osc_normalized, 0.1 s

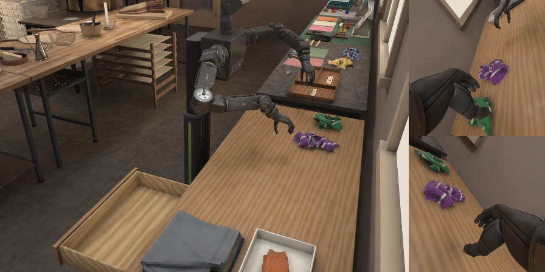R 473 -254 982, 13 6 -99, 90 41 14, 49, tips 13 9 104, 18 70 105, 3 70 105, -10 70 102, -23 72 92. L 475 212 1082, 0 0 -100, -65 76 0, 44, tips 13 -11 105, 18 -68 106, 3 -68 106, -11 -68 102, -23 -70 92. Base. Camera 747 -1844 1836, -35 80 -49, 91 41 1

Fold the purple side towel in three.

[-0.008, 0.052, -0.011, -0.006, 0.008, 0.021, -0.12, 0.000, 0.021, 0.000, 0.000, -0.020, 0.000, 0.004, -0.013, 0.003, -0.001, -0.018, 0.002, 0.004, -0.012, 0.004, 0.019, -0.022, -0.046, 0.001, 0.001, 0.014, -0.04, 0.000, -0.012, 0.000, 0.000, 0.009, 0.000, 0.000, 0.000, 0.000, 0.000, 0.010, 0.000, 0.002, 0.009, -0.002, 0.000, 0.000, 0.000]
